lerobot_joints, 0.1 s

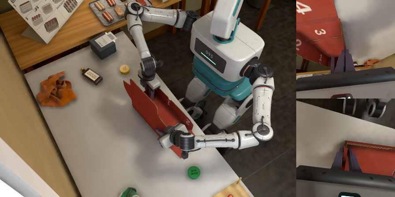R joints 112 34 -112 109 -75 76 -109, 420 -132 19, 0 0 -100, 2 100 0, 19. L joints 92 43 -92 81 132 -65 -63, 534 86 76, -2 -72 -69, 100 -2 -1, 2. Torso joints 226. Base. Camera 959 613 1388, -32 -45 -84, -78 62 -3
{"right_j1.pos": 112.4, "right_j2.pos": 34.1, "right_j3.pos": -112.1, "right_j4.pos": 109.1, "right_j5.pos": -75.2, "right_j6.pos": 75.6, "right_j7.pos": -109.1, "right_grip.pos": 15, "left_j1.pos": 92.0, "left_j2.pos": 43.1, "left_j3.pos": -92.4, "left_j4.pos": 80.5, "left_j5.pos": 132.0, "left_j6.pos": -64.7, "left_j7.pos": -63.2, "left_grip.pos": 2, "t1.pos": 226.5, "forward.pos": 0.0, "left.pos": 0.0, "turn_left.pos": 0.0}

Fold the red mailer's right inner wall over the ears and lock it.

{"right_j1.pos": 112.4, "right_j2.pos": 34.0, "right_j3.pos": -112.0, "right_j4.pos": 109.0, "right_j5.pos": -75.1, "right_j6.pos": 75.7, "right_j7.pos": -109.1, "right_grip.pos": 24, "left_j1.pos": 92.0, "left_j2.pos": 43.0, "left_j3.pos": -92.8, "left_j4.pos": 80.3, "left_j5.pos": 131.5, "left_j6.pos": -65.2, "left_j7.pos": -63.2, "left_grip.pos": 0, "t1.pos": 226.3, "forward.pos": -0.1, "left.pos": 0.0, "turn_left.pos": 0.0}
